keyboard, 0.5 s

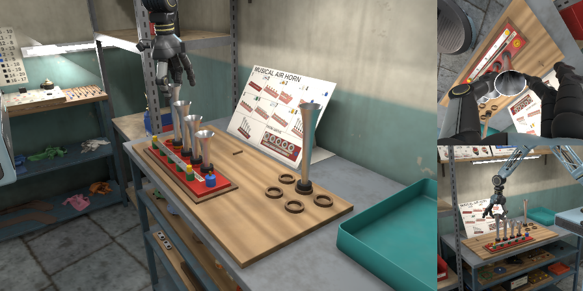R -162 265 1025, 2 100 6, 32 -7 95, 38, tips 0 -33 175, 30 96 176, 0 29 177, -30 95 176. Base. Camera 523, -2 42 91, 100 4 0

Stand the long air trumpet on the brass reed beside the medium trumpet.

> f5 w1 x15
